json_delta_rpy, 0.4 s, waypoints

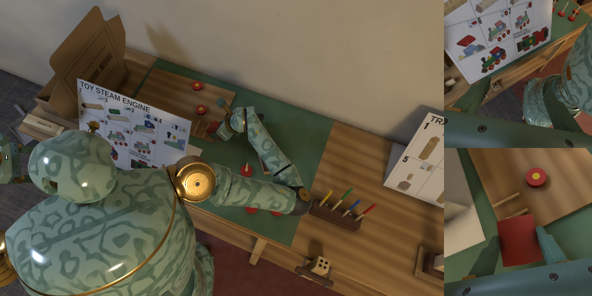R 352 -415 65, 47 27 -84, 51 -86 1, 57. L 369 143 218, -5 -71 -70, -100 7 0, 84. Base. Camera -233 -185 1131, 42 -18 -89, -40 -91 -1

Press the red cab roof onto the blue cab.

{"right": {"position": {"x": -105.4, "y": -82.2, "z": 52.4}, "rotation": {"roll": 0.4, "pitch": 0.5, "yaw": -28.2}, "grip": 0.43}, "left": {"position": {"x": -0.1, "y": 0.1, "z": 0.0}, "rotation": {"roll": 0.1, "pitch": 0.0, "yaw": 0.0}}}
